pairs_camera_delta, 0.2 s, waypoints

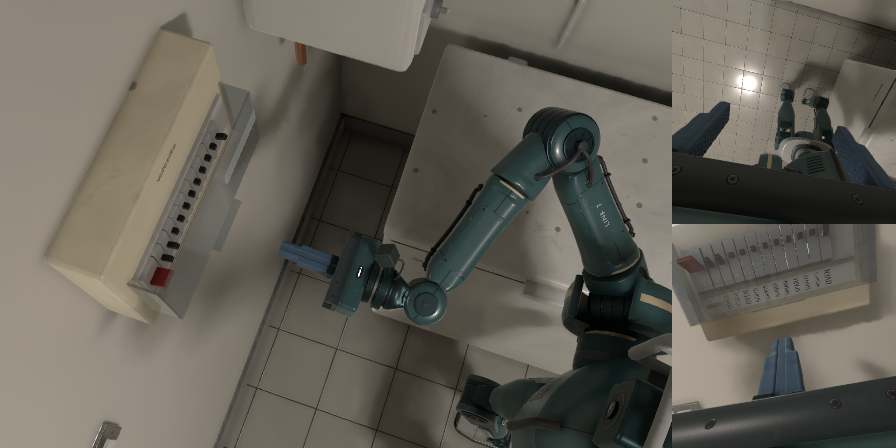R -69 38 1020, -94 -35 2, 33 -88 33, 0. L -5 362 821, 0 34 94, 32 -89 32, 110. Camera 2331, 0 -34 -94

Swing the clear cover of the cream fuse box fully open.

R: position x=-71 y=-26 z=-6 rotation rx=+1.4 ry=-3.5 rz=+0.9 | L: position x=-1 y=+0 z=+0
